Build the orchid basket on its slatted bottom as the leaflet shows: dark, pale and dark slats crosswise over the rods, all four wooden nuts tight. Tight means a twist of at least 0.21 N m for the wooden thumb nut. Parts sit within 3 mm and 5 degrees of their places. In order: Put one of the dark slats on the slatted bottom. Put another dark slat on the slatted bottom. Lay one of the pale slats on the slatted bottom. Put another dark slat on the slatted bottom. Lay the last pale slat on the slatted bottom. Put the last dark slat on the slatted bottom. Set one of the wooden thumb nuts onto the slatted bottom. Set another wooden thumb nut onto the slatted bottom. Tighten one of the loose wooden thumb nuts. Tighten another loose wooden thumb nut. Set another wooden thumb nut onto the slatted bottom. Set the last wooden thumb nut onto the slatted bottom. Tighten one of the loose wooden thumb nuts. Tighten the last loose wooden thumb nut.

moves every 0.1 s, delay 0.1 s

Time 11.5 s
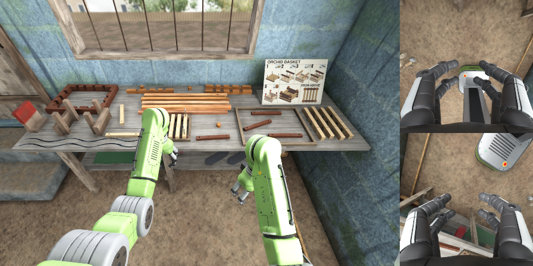C546 R542663332500600500416500446051t518465646i518532647m482532647r482468647e546623258 L460671372500600500600500505033t518529646i518480645m482480645r482520645e453627298 E497546

Lt500500501i500498500m500498500r500502500 B504498499
Lt500498500i500497500m500497500r500503500 B509496497
B514494496
B519492494
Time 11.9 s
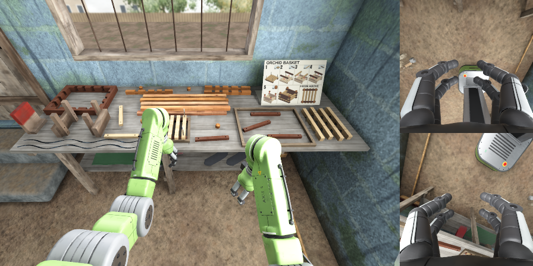C546 R542663332500600500416500446052t518466646i518534647m482534647r482466647e546623258 L461671373500600500600500505034t518526647i518477646m482477646r482523646e454627298 E497546

B524490493
B528488492
B532486490
B535484489
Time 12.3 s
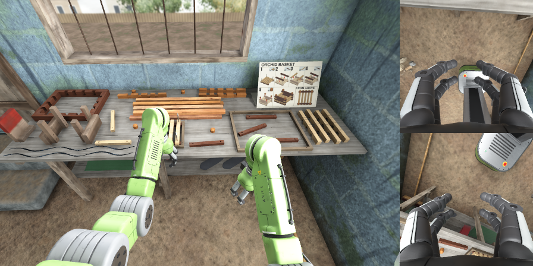C546 R542663332500600500416500446052t518466646i518534647m482534647r482466647e546623258 L461671373500600500600500505034t518525647i518475646m482475646r482525646e454627298 E497546

B539483488
B543482487
R501500500 B546480486
B548479486
